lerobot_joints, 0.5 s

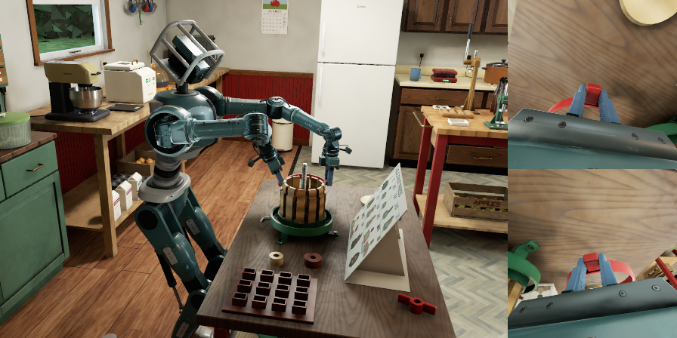R joints 99 2 -114 103 -115 63 92, 422 82 90, 41 14 -90, -33 94 0, 24. L joints 91 15 -109 49 -77 77 -128, 611 148 88, -1 0 -100, 33 -94 0, 24. Torso joints 410. Base. Camera 633 -1721 799, -17 93 -34, 98 19 2
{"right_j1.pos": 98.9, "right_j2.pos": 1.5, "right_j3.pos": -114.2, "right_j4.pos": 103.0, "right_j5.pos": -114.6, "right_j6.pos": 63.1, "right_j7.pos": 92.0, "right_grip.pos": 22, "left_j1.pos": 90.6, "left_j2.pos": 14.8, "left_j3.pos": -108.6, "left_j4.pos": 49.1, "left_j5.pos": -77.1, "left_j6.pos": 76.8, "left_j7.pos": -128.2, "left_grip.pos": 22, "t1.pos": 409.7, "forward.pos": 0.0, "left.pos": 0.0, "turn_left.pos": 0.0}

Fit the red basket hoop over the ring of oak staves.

{"right_j1.pos": 111.0, "right_j2.pos": 25.2, "right_j3.pos": -112.2, "right_j4.pos": 116.7, "right_j5.pos": -101.8, "right_j6.pos": 55.9, "right_j7.pos": 60.7, "right_grip.pos": 0, "left_j1.pos": 99.2, "left_j2.pos": 12.4, "left_j3.pos": -106.6, "left_j4.pos": 52.8, "left_j5.pos": -73.8, "left_j6.pos": 84.1, "left_j7.pos": -106.0, "left_grip.pos": 0, "t1.pos": 410.7, "forward.pos": 0.0, "left.pos": 0.0, "turn_left.pos": 0.0}
